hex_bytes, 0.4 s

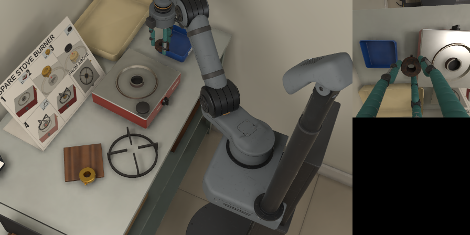R 3 1460 1309, 0 100 -1, 26 -1 -97, 57. Base. Camera 1608, 3 83 55, 100 -4 0

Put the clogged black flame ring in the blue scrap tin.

A3D61F802800800800AA0800800800
